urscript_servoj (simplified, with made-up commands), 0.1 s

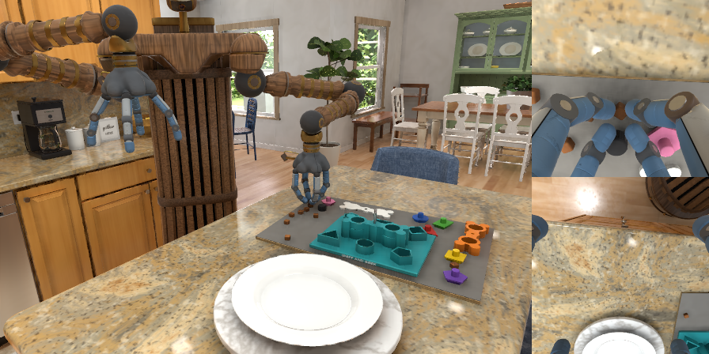R joints 47 104 -75 117 109 -96 -17, 569 -146 352, 0 0 -100, 0 100 0, 195, tips 0 -110 179, 109 0 179, 0 109 179, -109 0 179. L joints 97 83 -110 143 70 -84 51, 376 409 48, 0 -1 -100, -100 -4 0, 22, tips 0 21 178, 21 0 178, 0 -21 178, -21 0 178. Torso joints 402. Base. Camera 1590 6 543, -93 18 -31, 20 98 -3
right: servoj([0.8263, 1.8158, -1.3111, 2.0464, 1.9052, -1.6776, -0.2999])
right: rq_move(0)
right: set_thumb([0.000, -0.110, 0.179])
right: set_index([0.109, 0.000, 0.179])
right: set_middle([0.000, 0.109, 0.179])
right: set_ring([-0.109, 0.000, 0.179])
left: servoj([1.6845, 1.4510, -1.9125, 2.4915, 1.2236, -1.4621, 0.8858])
left: rq_move(226)
left: set_thumb([0.000, 0.021, 0.178])
left: set_index([0.021, 0.000, 0.178])
left: set_middle([0.000, -0.021, 0.178])
left: set_ring([-0.021, 0.000, 0.178])
set_torso([0.402])
set_base([0.000, 0.000, 0.0000])

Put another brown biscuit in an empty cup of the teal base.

left: servoj([1.6839, 1.4347, -1.9463, 2.4807, 1.1854, -1.4525, 0.8849])
left: rq_move(229)
left: set_index([0.019, 0.000, 0.178])
left: set_middle([0.000, -0.020, 0.178])
set_base([0.000, 0.000, -0.0002])
